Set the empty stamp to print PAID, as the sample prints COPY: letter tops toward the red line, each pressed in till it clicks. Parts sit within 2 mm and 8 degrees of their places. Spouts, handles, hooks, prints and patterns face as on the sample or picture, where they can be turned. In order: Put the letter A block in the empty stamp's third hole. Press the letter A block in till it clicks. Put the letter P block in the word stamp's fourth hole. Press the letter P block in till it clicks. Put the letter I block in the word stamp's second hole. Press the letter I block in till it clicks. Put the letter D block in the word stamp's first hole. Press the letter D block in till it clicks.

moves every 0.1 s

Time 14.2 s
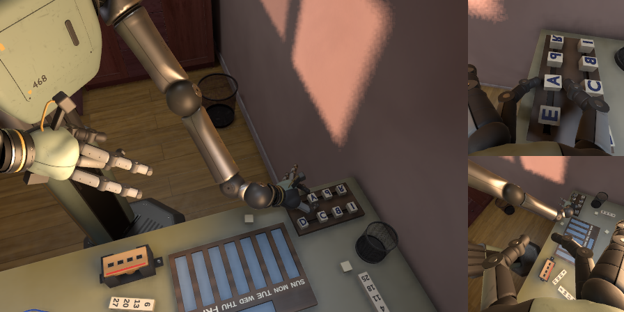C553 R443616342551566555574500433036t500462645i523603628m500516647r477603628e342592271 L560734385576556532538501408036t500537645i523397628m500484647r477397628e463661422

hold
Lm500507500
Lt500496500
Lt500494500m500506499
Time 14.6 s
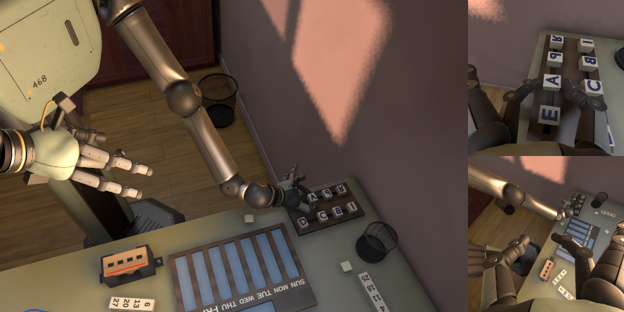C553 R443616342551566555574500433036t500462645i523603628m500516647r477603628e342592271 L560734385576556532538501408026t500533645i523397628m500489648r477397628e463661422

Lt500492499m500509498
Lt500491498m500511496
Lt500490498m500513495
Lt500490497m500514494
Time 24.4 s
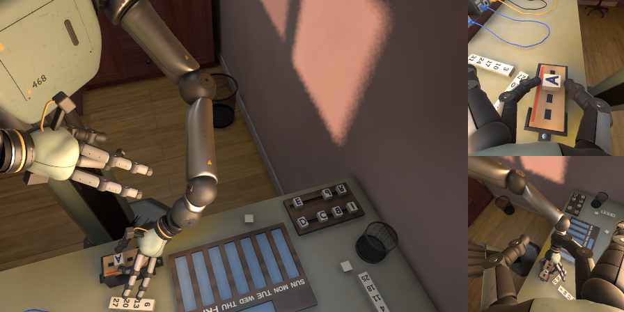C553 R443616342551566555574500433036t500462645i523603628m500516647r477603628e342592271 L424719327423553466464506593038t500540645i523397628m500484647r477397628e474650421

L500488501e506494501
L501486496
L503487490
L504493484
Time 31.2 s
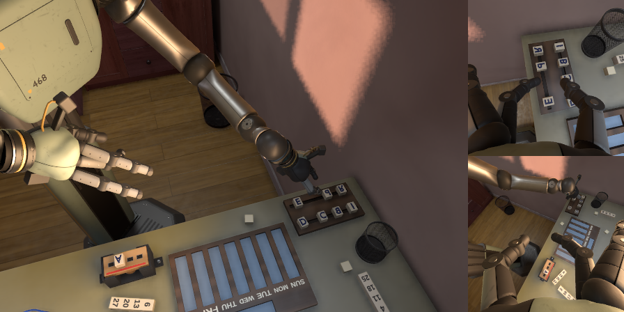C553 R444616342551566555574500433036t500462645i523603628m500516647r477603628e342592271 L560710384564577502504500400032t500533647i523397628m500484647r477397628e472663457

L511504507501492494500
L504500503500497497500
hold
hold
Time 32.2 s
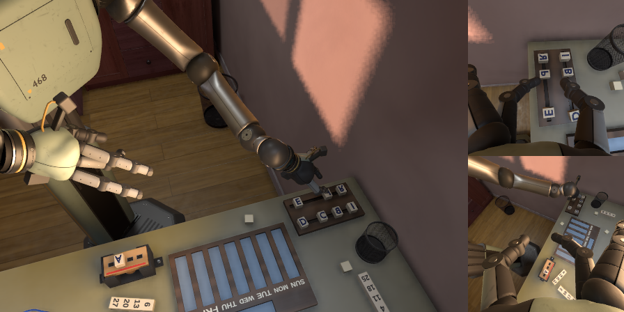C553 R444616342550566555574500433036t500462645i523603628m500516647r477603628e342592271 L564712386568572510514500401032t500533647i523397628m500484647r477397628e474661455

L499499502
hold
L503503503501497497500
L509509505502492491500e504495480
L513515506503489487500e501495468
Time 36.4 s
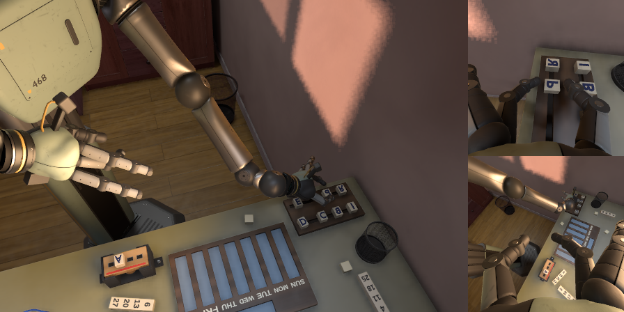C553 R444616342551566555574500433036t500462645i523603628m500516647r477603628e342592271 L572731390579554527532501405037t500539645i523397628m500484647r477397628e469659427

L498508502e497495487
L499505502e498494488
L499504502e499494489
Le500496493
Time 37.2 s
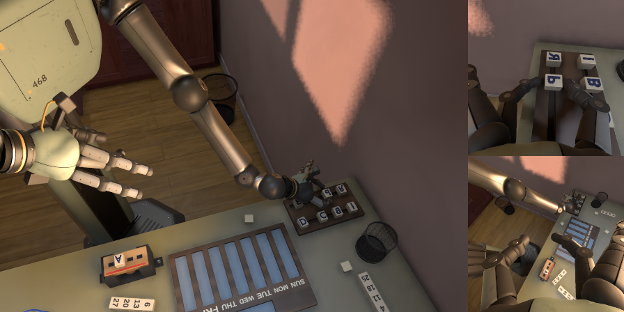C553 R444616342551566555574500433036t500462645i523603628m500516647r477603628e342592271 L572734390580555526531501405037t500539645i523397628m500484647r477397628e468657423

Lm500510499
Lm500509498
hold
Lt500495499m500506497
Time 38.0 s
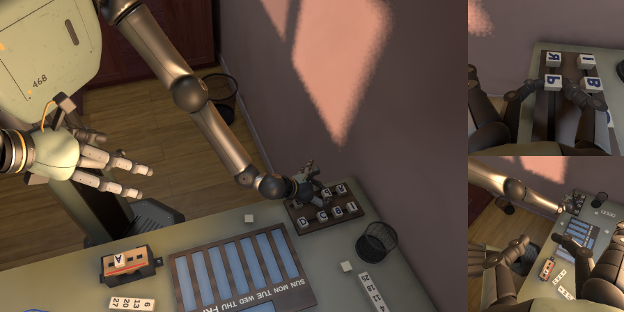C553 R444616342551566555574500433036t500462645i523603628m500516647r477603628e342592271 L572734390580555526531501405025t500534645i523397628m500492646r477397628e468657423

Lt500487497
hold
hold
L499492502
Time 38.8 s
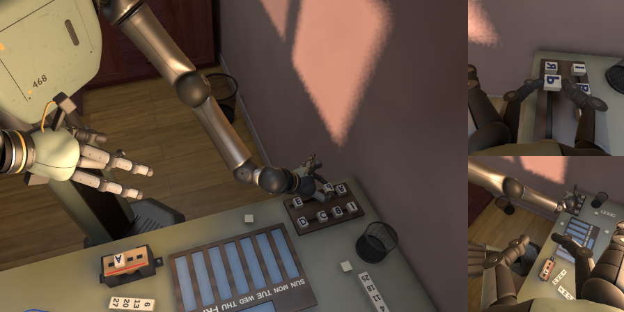C553 R444616342550566555574500433036t500462645i523603628m500516647r477603628e342592271 L571723389580555525530501404024t500533645i523397628m500491646r477397628e469661434

L483467496500513500500e503510548
L477474494500516500500
L474480492500518500500
L472486491500519499500
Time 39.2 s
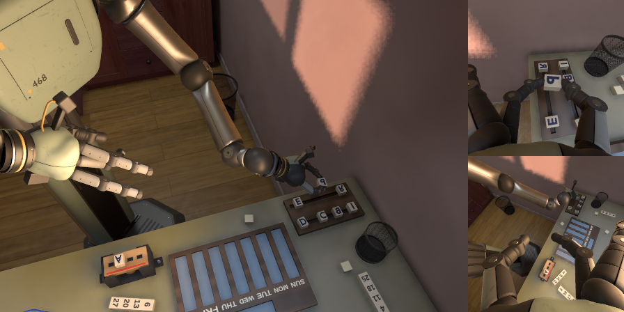C553 R444616342550566555574500433036t500462645i523603628m500516647r477603628e342592271 L562711386583555506507501400024t500533645i523397628m500491646r477397628e469666455

L471488490500519499500
L470491489500519500500e491504534
L470493490500519500500e491502532
L470495490499518500500e490502530
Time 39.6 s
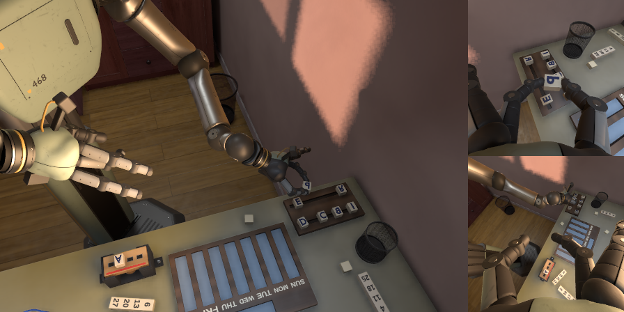C553 R444616342550566555574500433036t500462645i523603628m500516647r477603628e342592271 L549707381582554483479502402024t500533645i523397628m500491646r477397628e466668470

L470497489499518500500e490501527
L470498489500519500500
L470498489500519500500
L470499489500518500500
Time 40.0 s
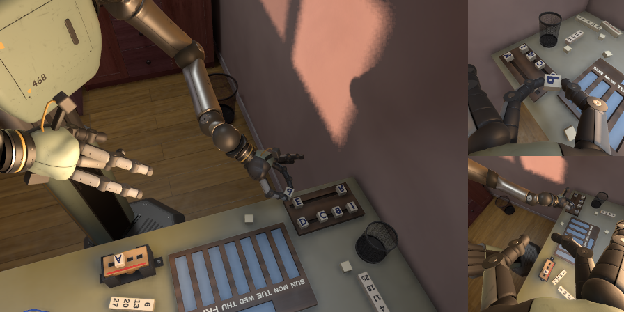C553 R444616342550566555574500433036t500462645i523603628m500516647r477603628e342592271 L536706375574554461453501412024t500533645i523397628m500491646r477397628e461668482

L471499489500518500500e498495520
L470499489499519500500e501493519
L470500489499519500500e501492516
L471499489500519500500e503492513
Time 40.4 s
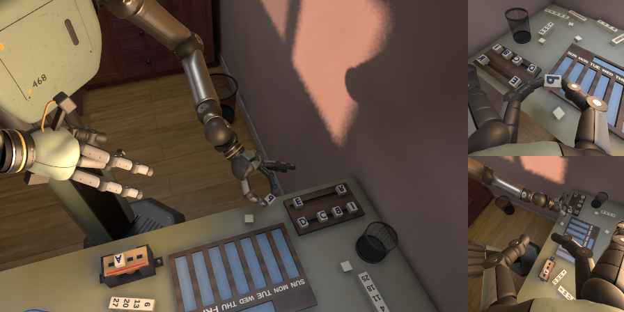C553 R444616342550566555574500433036t500462645i523603628m500516647r477603628e342592271 L523706370561554442431501428024t500533645i523397628m500491646r477397628e461665490

L471499489500519500500e505492510
L471499488500518500500e506493508
L471499489500518500500
L471499488500519500500
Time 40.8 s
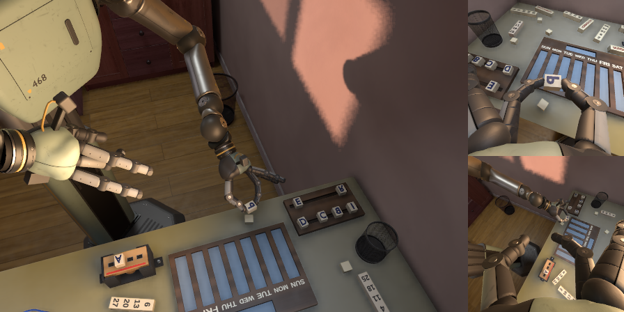C553 R444616342550566555574500433036t500462645i523603628m500516647r477603628e342592271 L511706365546554430415502447024t500533645i523397628m500491646r477397628e463662493

L471499488500519500500
L470499488499518500500
L470499488499518500500
L471499488500519500500
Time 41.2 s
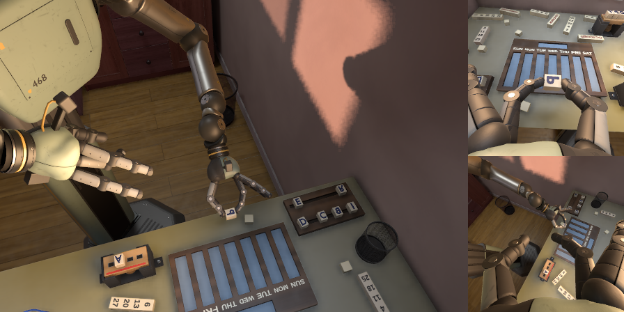C553 R444616342551566555574500433036t500462645i523603628m500516647r477603628e342592271 L496706359522554419403502475024t500533645i523397628m500491646r477397628e465660493

L471499488500519500500
L471499487500518500500e513495488
L470500487500519500500
L471499488500519500500
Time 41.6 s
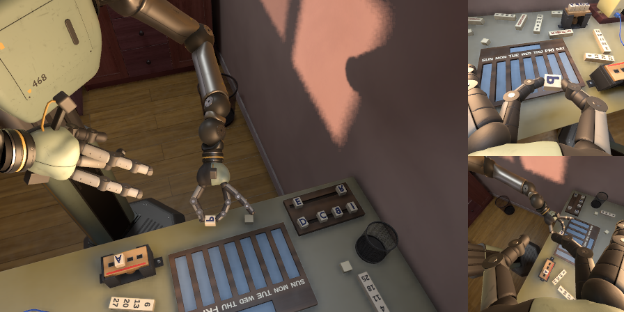C553 R444616342551566555574500433036t500462645i523603628m500516647r477603628e342592271 L483706353499554416400503503024t500533645i523397628m500491646r477397628e470659488

L471499488500519500500
L471499487500518500500
L471499487500518500500
L470499487500519500500
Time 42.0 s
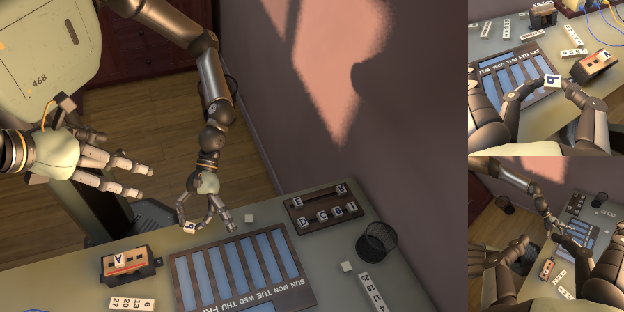C553 R444616342550566555574500433036t500462645i523603628m500516647r477603628e342592271 L470706347476554419405503530024t500533645i523397628m500491646r477397628e475658479

L470499486500519500500
L470499487500518500500
L470499487500518500500
L470499487500519500500
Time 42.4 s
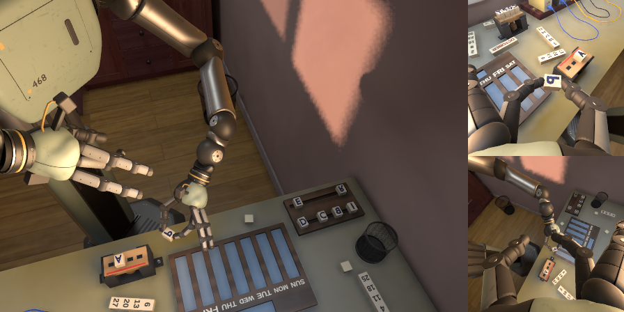C553 R444616342551566555574500433036t500462645i523603628m500516647r477603628e342592271 L456706341455554429417503555024t500533645i523397628m500491646r477397628e478658466

L470499486500519500500
L471499487500518499500
L470499487500518499500
L469500486500519500500e504487453
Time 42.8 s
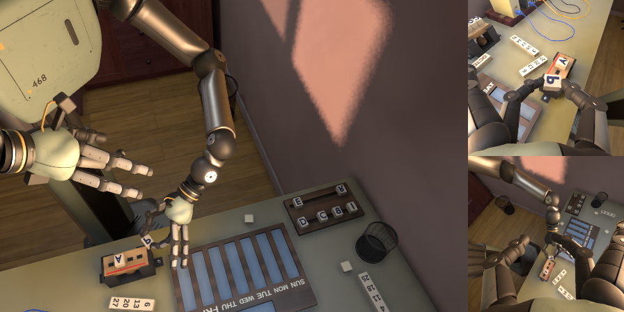C553 R444616342551566555574500433036t500462645i523603628m500516647r477603628e342592271 L443706335437554444436504576024t500533645i523397628m500491646r477397628e481655449

L469500486500518500500e501485451
L469500486500519500500
L469501487500518499500
L480501492500511499500
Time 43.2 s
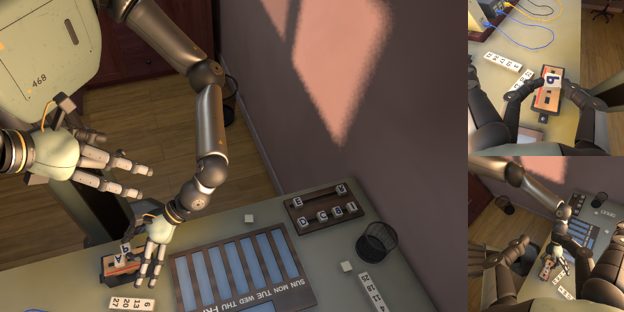C553 R444616342551566555574500433036t500462645i523603628m500516647r477603628e342592271 L431707330425554462456503590024t500533645i523397628m500491646r477397628e479648428

hold
hold
L501499503500500500500
L500499502
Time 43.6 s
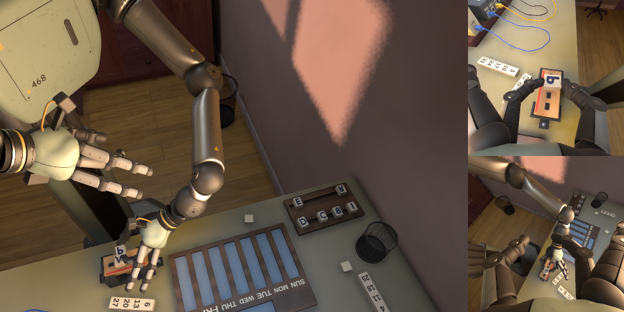C553 R444616342550566555574500433036t500462645i523603628m500516647r477603628e342592271 L428707329423554467462503593024t500533645i523397628m500491646r477397628e478647425

L497499500
L486501495500503500500
L475504490500506500500
L475505490500505500500
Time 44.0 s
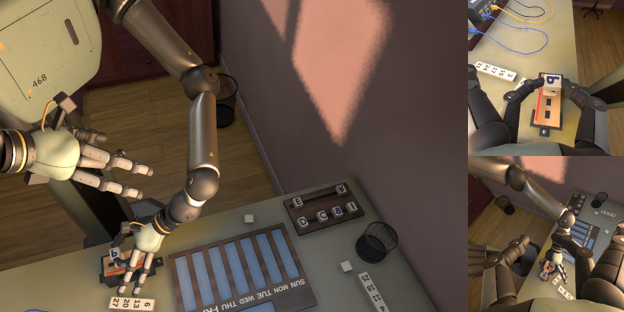C553 R444616342551566555574500433036t500462645i523603628m500516647r477603628e342592271 L422708326421554470467503594024t500533645i523397628m500491646r477397628e476647419

L482506494
L491505498
L497503501
hold
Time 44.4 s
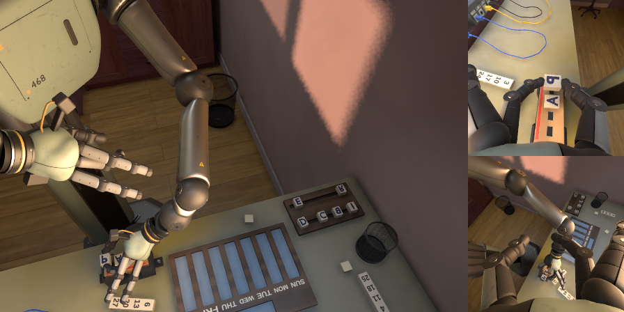C553 R443616342551566555574500433036t500462645i523603628m500516647r477603628e342592271 L418711324421554472468503595024t500533645i523397628m500491646r477397628e472648416

hold
hold
hold
hold
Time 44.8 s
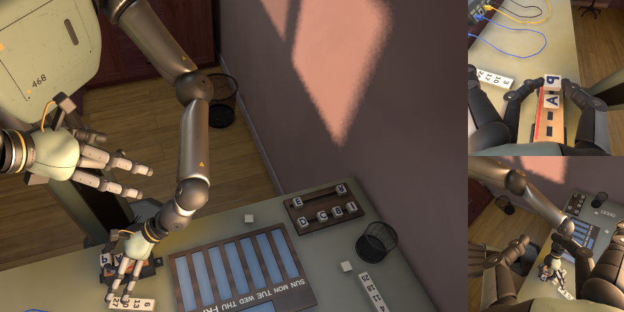C553 R443616342551566555574500433036t500462645i523603628m500516647r477603628e342592271 L417711324421554472468503595024t500533645i523397628m500491646r477397628e472648416

hold
hold
L499503502501501501500
L499507503503503502500
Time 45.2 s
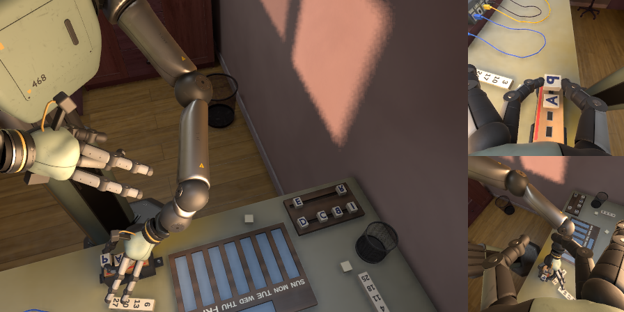C553 R444616342550566555574500433036t500462645i523603628m500516647r477603628e342592271 L417712324420554473469502595024t500533645i523397628m500491646r477397628e472647415

L499510503503503503500
L500512502503502502500
L500510502
L500506502500501500500
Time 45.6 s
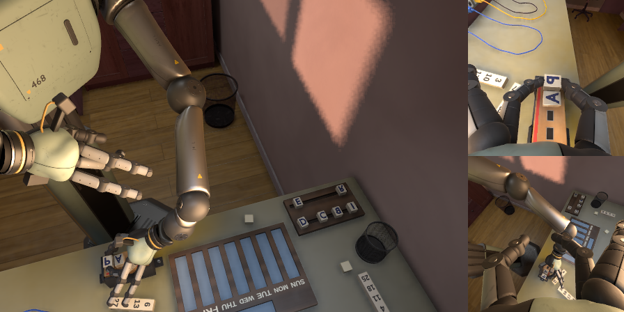C553 R443616342551566555574500433036t500462645i523603628m500516647r477603628e342592271 L417717325418552477472497596024t500533645i523397628m500491646r477397628e468645409

L499505502
L499504502
L499504502
L499504502
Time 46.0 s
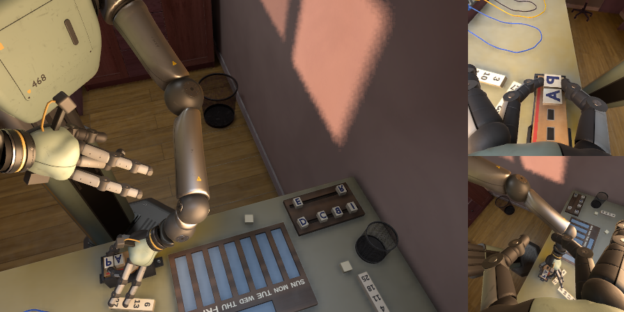C553 R444616342551566555574500433036t500462645i523603628m500516647r477603628e342592271 L418719325418552478472498596024t500533645i523397628m500491646r477397628e467645407

hold
hold
hold
Lt500511500m500493500
Lt500517499m500494499
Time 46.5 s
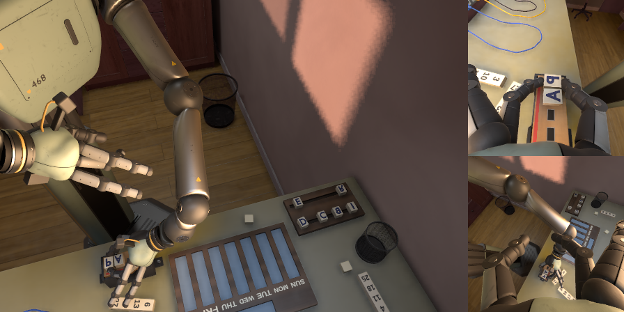C553 R443616342551566555574500433036t500462645i523603628m500516647r477603628e342592271 L417719325418552478472498596026t500534645i523397628m500490646r477397628e466645407

Lt500520498m500494499
Lt500509499m500494500
L499499502t500497501m500497501
Lt500492501m500499501
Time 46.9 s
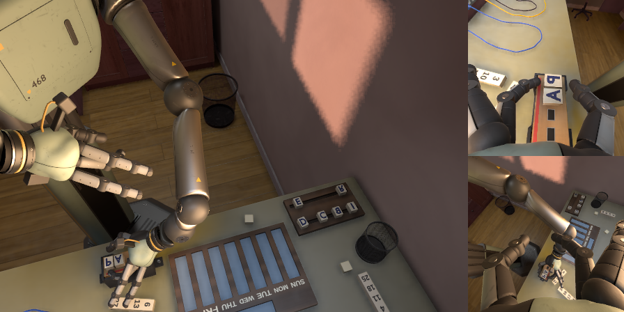C553 R444616342551566555574500433036t500462645i523603628m500516647r477603628e342592271 L417719325418552478472498596047t500548644i523397628m500483646r477397628e466645407

Lt500492501
hold
hold
Lt500498500
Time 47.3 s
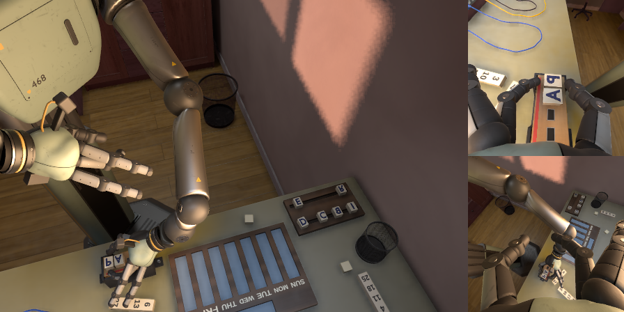C553 R444616342551566555574500433036t500462645i523603628m500516647r477603628e342592271 L417719325418552478472498596039t500540645i523397628m500483646r477397628e466645407

hold
hold
Le502496498
Le507492499
L500499501e510489499
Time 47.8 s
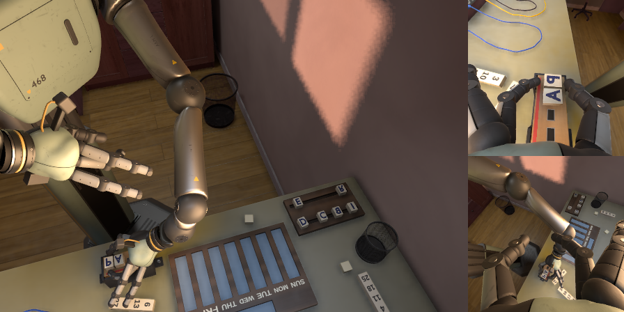C553 R443616342551566555574500433036t500462645i523603628m500516647r477603628e342592271 L417719325418552478472497596039t500540645i523397628m500483646r477397628e468644407

L500498501e510488499
Le509488499
Le508488499
L499498502e507489499
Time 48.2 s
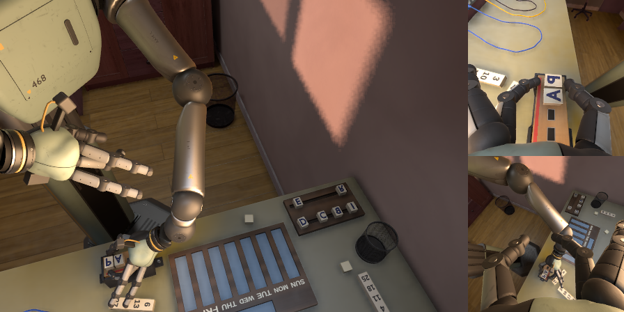C553 R444616342551566555574500433036t500462645i523603628m500516647r477603628e342592271 L418719325418553478472497596039t500540645i523397628m500483646r477397628e473639407

L499493502e507491500
L500489500
L501488494
L501489489
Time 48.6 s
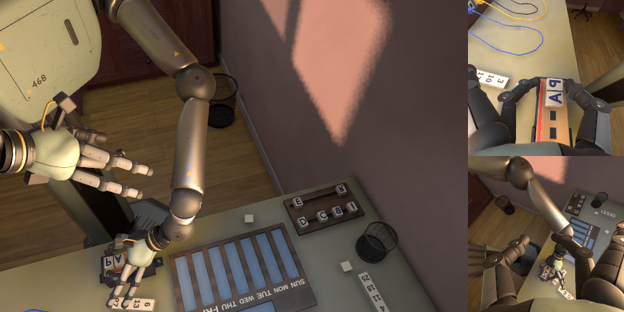C553 R444616342550566555574500433036t500462645i523603628m500516647r477603628e342592271 L418715323418553478472497596039t500540645i523397628m500483646r477397628e475636407

L502495484
L503501484
L502505491
L501507498
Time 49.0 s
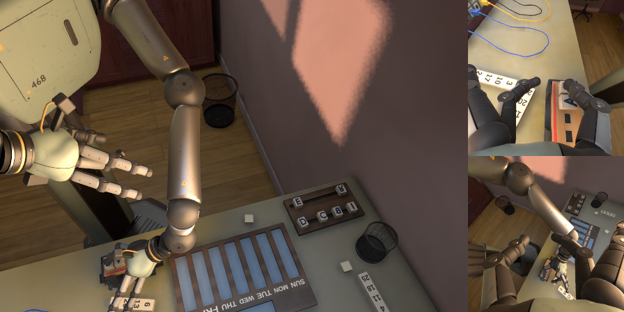C553 R443616342551566555574500433036t500462645i523603628m500516647r477603628e342592271 L419716317418552478472497596039t500540645i523397628m500483646r477397628e469634400

L501509502
L502512502t500497501
L503515501t500496501
L504519501
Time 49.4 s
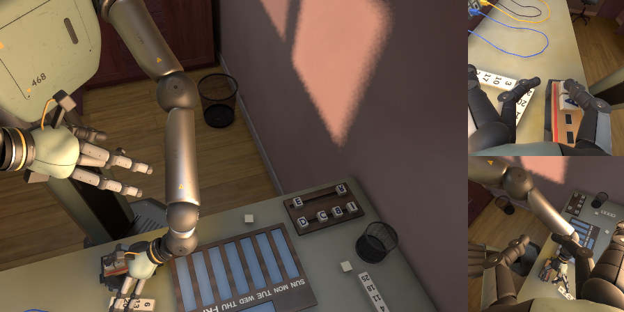C553 R443616343551566555574500433036t500462645i523603628m500516647r477603628e342592271 L419716317416550479473494596040t500541645i523397628m500483646r477397628e465635397

L504521501t500494502
L504523501t500492502
Lt500490501
Lt500487501
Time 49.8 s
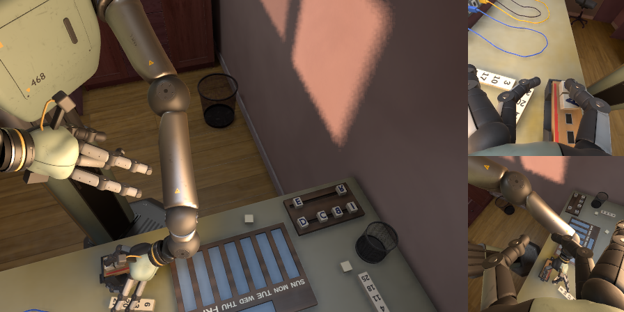C553 R443616342551566555574500433036t500462645i523603628m500516647r477603628e342592271 L419717316415549481473491596041t500542646i523397628m500483646r477397628e461635394

Lt500485499
Lt500483498
R500500500 L500500500500500500500
Lt500484498
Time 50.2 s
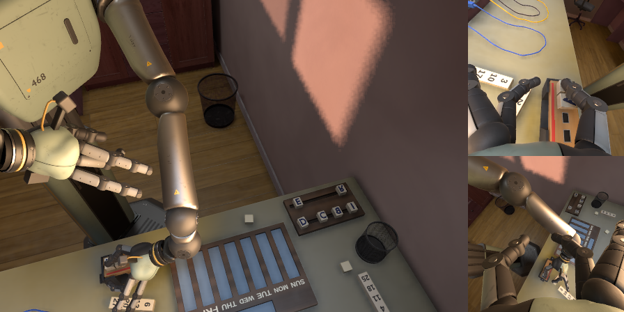C553 R443616342550566555574500433036t500462645i523603628m500516647r477603628e342592271 L419716316414548483473486595030t500531645i523397628m500483646r477397628e460635394

hold
hold
hold
L500500503
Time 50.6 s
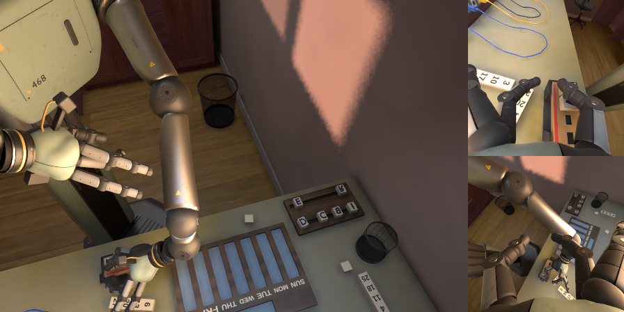C553 R443616342551566555574500433036t500462645i523603628m500516647r477603628e342592271 L419716316414548482473489596027t500528644i523397628m500483646r477397628e461635394

L501499502t500496499
L501494501
L500486501
L499476502
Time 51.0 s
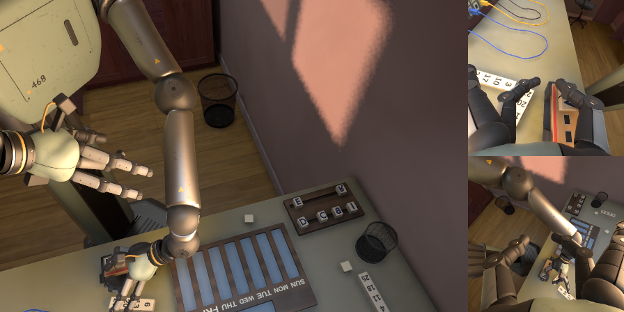C553 R444616342551566555574500433036t500462645i523603628m500516647r477603628e342592271 L419713316415549481473490596023t500525643i523397628m500483646r477397628e464634396

L499472503
R499499503 L499476503
L499485503
L499493502
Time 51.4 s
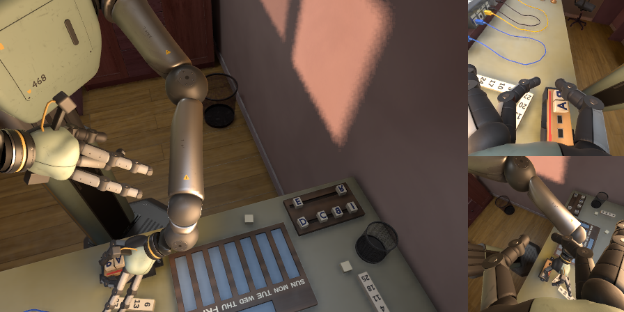C553 R443616342551566555574500433036t500462645i523603628m500516647r477603628e342592271 L419704316415549481473490596023t500524643i523397628m500483646r477397628e471630399

hold
hold
hold
B501502498
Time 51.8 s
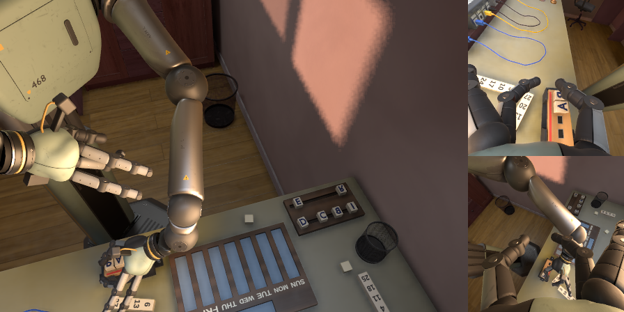C553 R443616342551566555574500433036t500462645i523603628m500516647r477603628e342592271 L419704316415549481473490596023t500524643i523397628m500483646r477397628e471630399

B508509490
B518520478
B528531467
B532535462
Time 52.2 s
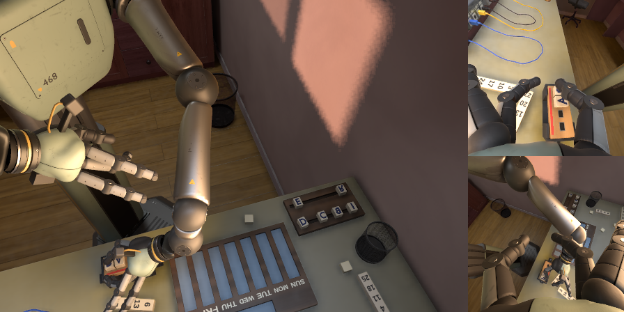C553 R449616341555566551569500427036t500462645i523603628m500516647r477603628e344592276 L423704317414549488480490597023t500524643i523397628m500483646r477397628e479630397

B531534464
B524527471
B512514484
hold
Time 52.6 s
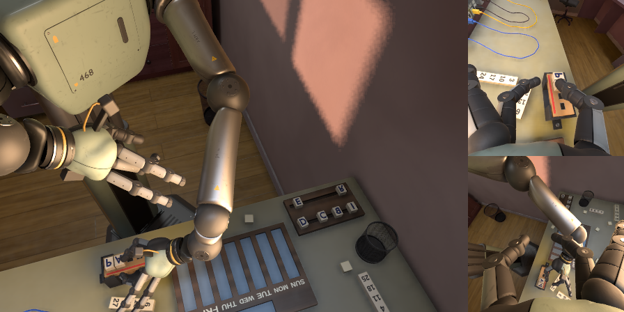C553 R459616341557567547563500423036t500462645i523603628m500516647r477603628e345592284 L431704318413548494487490599023t500524643i523397628m500483646r477397628e492630393

hold
hold
hold
hold
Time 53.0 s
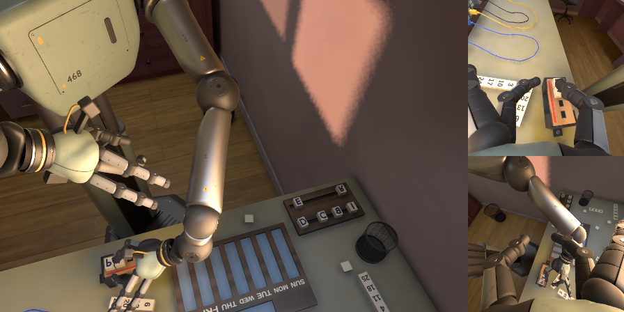C553 R455616339558566547563500423036t500462645i523603628m500516647r477603628e345592284 L427704317413549494487490599023t500524643i523397628m500483646r477397628e491630392

hold
hold
hold
hold
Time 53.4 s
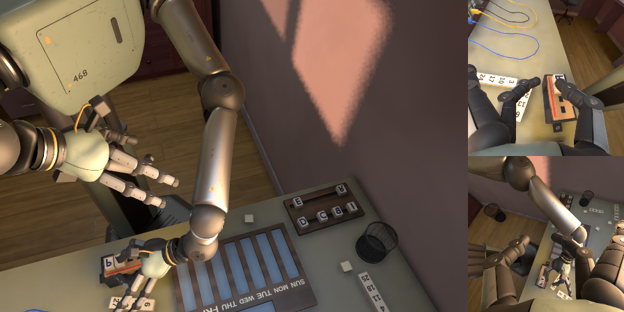C553 R457616340558566547563500423036t500462645i523603628m500516647r477603628e345592284 L429704318413549494487490599023t500524643i523397628m500483646r477397628e492630393

L499499502
L507499504
L516499507
L528499512
